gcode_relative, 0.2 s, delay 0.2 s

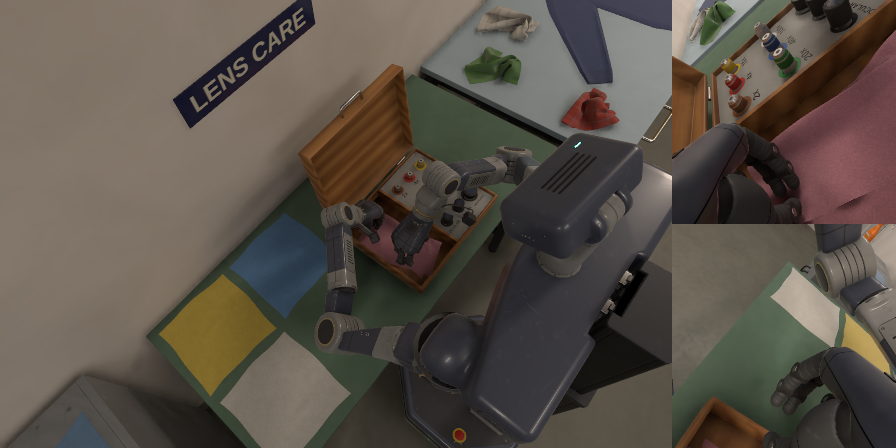R 309 -9 152, 0 0 -100, 0 100 0, 23, tips 15 28 124, 24 65 125, 6 66 126, -10 40 66, -21 39 59. L 490 -57 23, -1 1 -100, 1 100 1, 6, tips 15 -37 123, 23 -58 125, 7 -58 124, -10 -40 64, -22 -39 58. Base. Camera 58 409 1224, 39 -30 -87, -75 -66 -11

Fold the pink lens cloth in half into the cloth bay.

T1 G91 G1 X0.0 Y0.0 Z0.0 A0.0 B0.0 C0.0 S22.5
T2 G91 G1 X1.4 Y-5.8 Z0.2 A-0.2 B-0.4 C-1.6 S7.4
T2 M100 (middle) 0.0 -0.8 1.0
T2 M100 (little) -0.5 -1.0 -1.3
